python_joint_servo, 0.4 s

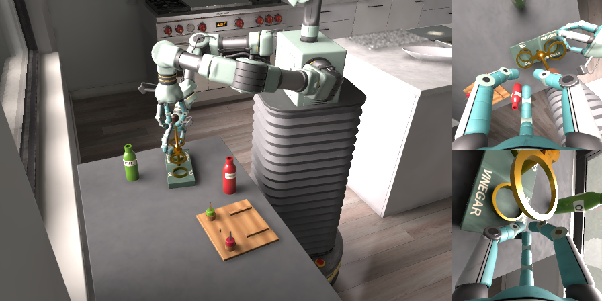R joints 89 23 -117 95 -146 22 -70, 592 46 43, 43 64 -64, 90 -22 39, 9, tips 0 -13 147, 11 6 147, -11 6 146. L joints 112 29 -105 78 -105 108 -68, 574 186 239, 1 -2 -100, 19 -98 3, 29, tips 0 22 147, 20 -11 146, -19 -11 146. Torso joints 385. Base. Camera 623 1353 880, -17 -82 -55, -98 20 0
right.servo_j([1.545, 0.395, -2.043, 1.658, -2.549, 0.390, -1.221])
right.gripper.move(0.009)
right.move_thumb(0.000, -0.013, 0.147)
right.move_index(0.011, 0.006, 0.147)
right.move_middle(-0.011, 0.006, 0.146)
left.servo_j([1.952, 0.514, -1.828, 1.356, -1.835, 1.888, -1.184])
left.gripper.move(0.029)
left.move_thumb(0.000, 0.022, 0.147)
left.move_index(0.020, -0.011, 0.146)
left.move_middle(-0.019, -0.011, 0.146)
torso.move(0.385)
base.move(0.000, 0.000, 0.000)

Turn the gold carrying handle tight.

right.servo_j([1.544, 0.394, -2.044, 1.655, -2.550, 0.391, -1.221])
left.servo_j([1.980, 0.495, -1.812, 1.338, -1.858, 1.946, -0.798])
left.gripper.move(0.045)
left.move_thumb(0.000, 0.030, 0.146)
left.move_index(0.026, -0.015, 0.146)
left.move_middle(-0.026, -0.015, 0.146)
